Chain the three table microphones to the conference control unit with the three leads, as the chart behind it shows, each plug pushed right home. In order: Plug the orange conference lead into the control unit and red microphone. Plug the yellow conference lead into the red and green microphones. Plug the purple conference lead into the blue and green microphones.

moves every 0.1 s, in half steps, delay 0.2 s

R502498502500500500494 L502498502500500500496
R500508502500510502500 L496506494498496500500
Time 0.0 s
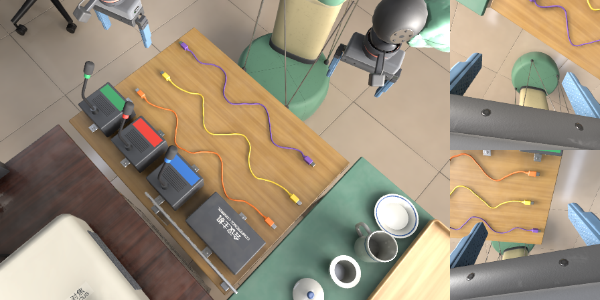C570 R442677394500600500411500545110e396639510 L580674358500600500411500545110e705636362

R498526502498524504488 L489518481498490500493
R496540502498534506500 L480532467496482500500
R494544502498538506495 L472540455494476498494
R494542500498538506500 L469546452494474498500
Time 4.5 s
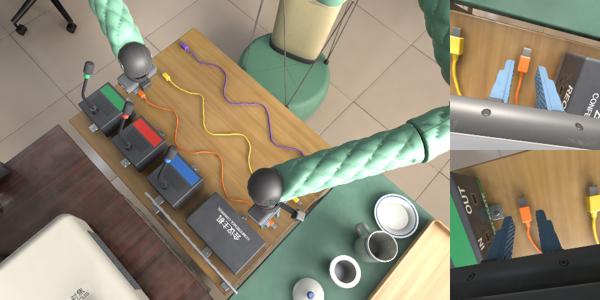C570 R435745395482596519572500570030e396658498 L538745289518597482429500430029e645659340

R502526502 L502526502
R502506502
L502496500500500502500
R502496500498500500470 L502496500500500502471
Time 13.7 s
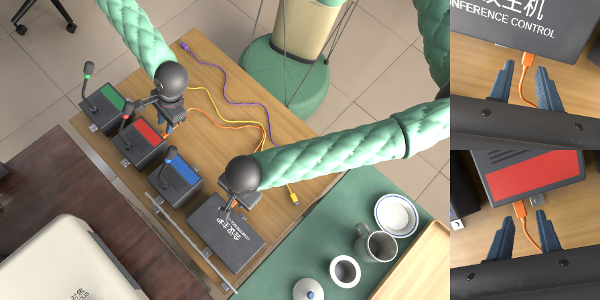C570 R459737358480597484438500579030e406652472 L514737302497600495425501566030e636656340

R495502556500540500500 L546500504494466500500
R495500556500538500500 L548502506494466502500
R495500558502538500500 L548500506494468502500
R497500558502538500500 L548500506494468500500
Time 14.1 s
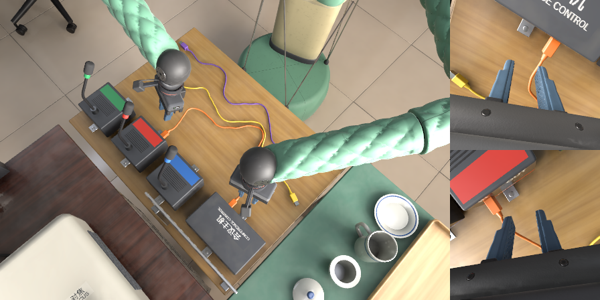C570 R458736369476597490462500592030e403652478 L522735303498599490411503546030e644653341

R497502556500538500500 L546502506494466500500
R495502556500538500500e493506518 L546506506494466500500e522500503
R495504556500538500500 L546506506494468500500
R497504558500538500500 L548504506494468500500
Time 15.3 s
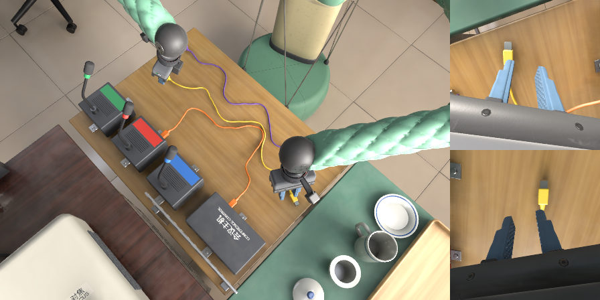C570 R455740404477597511543500590030e396657498 L552740305508597478403502474030e667653344

R499502522500514500500 L518502501498488500500
hold
R502498502
hold
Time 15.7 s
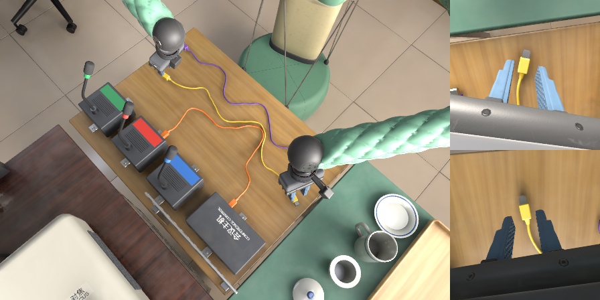C570 R455742412480597515559500580030e395658504 L558742306510597476409500459030e672654345

hold
hold
R502496502 L502494502
R502494502
L500496502
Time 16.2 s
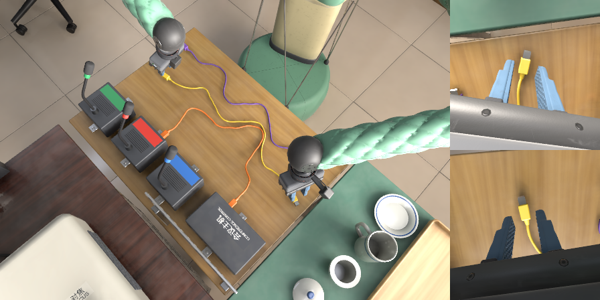C570 R455742413480597515559500580030e395658504 L558742306511597476409500459030e672654345

hold
hold
hold
R500522500 L500522504500498500500
R498546500500500502500 L500546504e478520493
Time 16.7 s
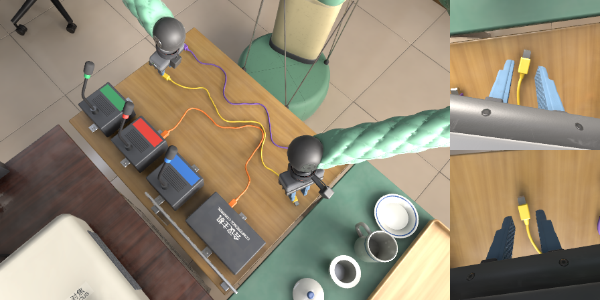C570 R455741413480597515559500580030e395658504 L558742306511597476409500459030e672654345

R496556500 L498556502e478524493
R496546500 L498544500
R498526502 L500524502
hold
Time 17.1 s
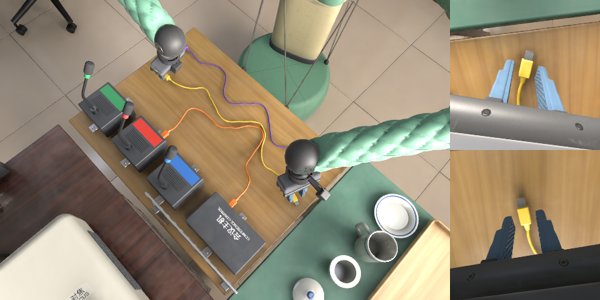C570 R454749412479597516559500580030e395662503 L558750306511597477409500458030e670656344

R502496502
R500496502500502500470 L502496502500500500470
hold
R500498500500500500500
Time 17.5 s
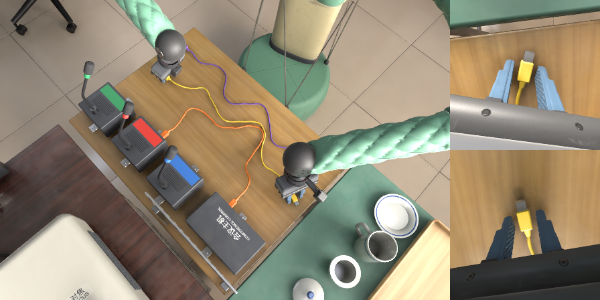C570 R454753413479597516559500580030e395663503 L558753306511597476409500458030e669658344

hold
hold
R502498502 L502498502
hold
hold
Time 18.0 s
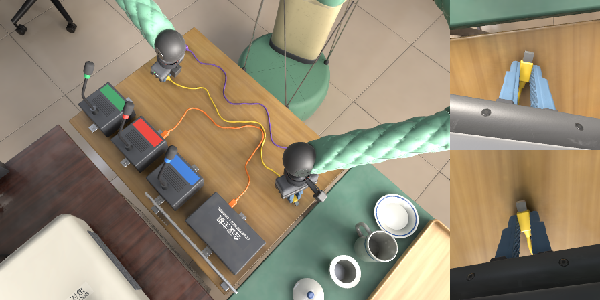C570 R454753412479597516560500580015e395663503 L558753306511597477409500458015e669658344

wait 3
L502500502
hold
hold
R496488494500486500500e501492490 L492470506500508500500
R489478487500470500500e501486490 L479440513500518500500
R485470483500464500500e502484494 L461416522500526500500e486486497
R485474485500464500500e502488496 L448420531500532500500e468476494
R485478483498464502500 L430446544502534500500e443476489
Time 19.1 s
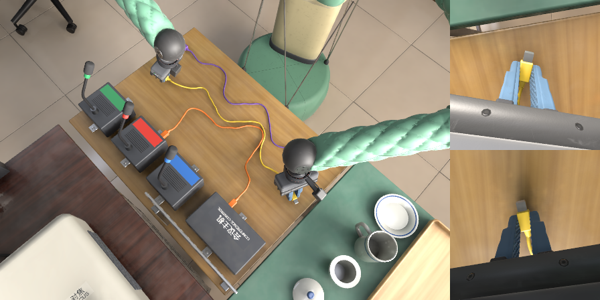C570 R453751411478597514551500586015e395661503 L555747308509597476407500464015e669655344

R483480483498464502500 L413472551502534500500e425484486
R483484481500464500500 L405492557500534500500e419500486
R485486481500464500500 L405496559500534502500e417506488
R487486483500464500500 L409496557502532502500
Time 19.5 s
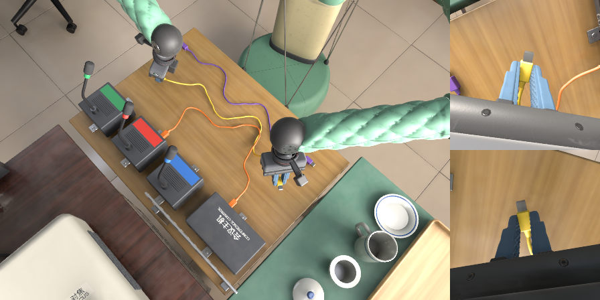C570 R449747407474596507527500596015e395658504 L541736316504597475401501487015e661650343

R487486483500464500500 L407494559502532502500
R485490481500464500500e502492494 L407498559500532500500
R483492479498464500500 L407500557500532500500
R483492479498464500500 L407498557500532500500
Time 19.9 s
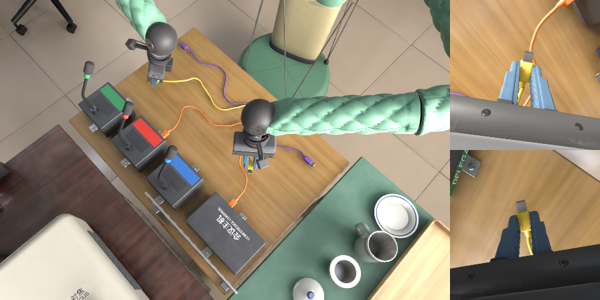C570 R446745403474597500500500600015e395657506 L521736328497597475401500511015e645650341

R483494479500464500500 L407498559500534502500
R485492479500466502500 L407494559500534502500
R487492479498466502500 L409496557502532502500e408510509
R487492479498464500500 L407498559502532500500
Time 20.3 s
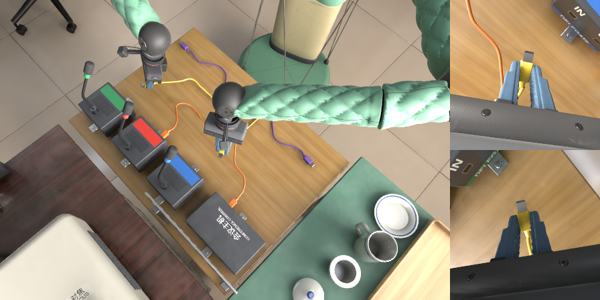C570 R442744398475597493474500597015e394656507 L501736340492597476406501535015e627651341

R485494479500462500500 L405496559500532502500
R483498479500462500500 L407498559500532502500
R485498477500464500500 L415496554500532502500
R487502479500470500500 L432496546500526500500
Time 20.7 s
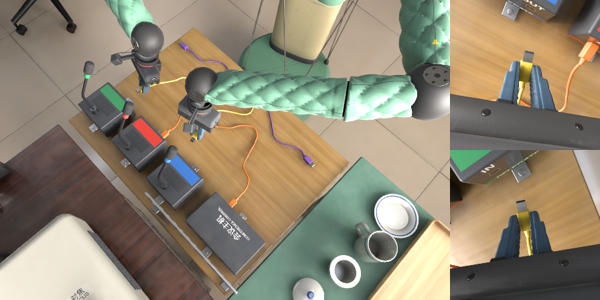C570 R438743394477596487450500587015e394655509 L481736352487597480417500556015e609651343

R489506481500476500500 L452496533500518500500
R493504488 L473496517
R500498498498496502500 L492496506500504502500
Re501496490
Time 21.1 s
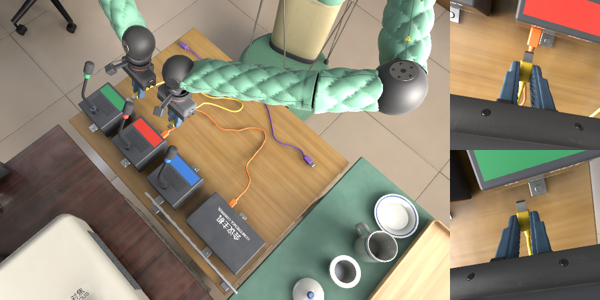C570 R434745389481597482432500573015e394656509 L465736361484597483429500570015e595653347

R502496502500500500500
R502496500
hold
hold
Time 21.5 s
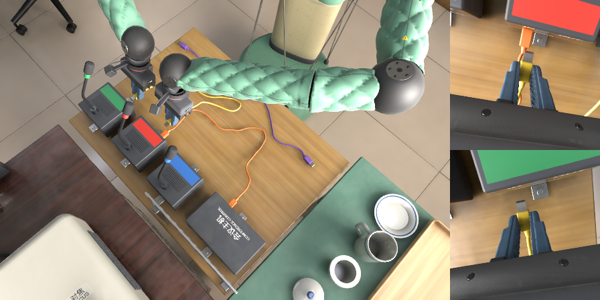C570 R434745389481596481430500572015e394655509 L464736362482597483430500572015e595653347

hold
hold
L504494500
hold
hold
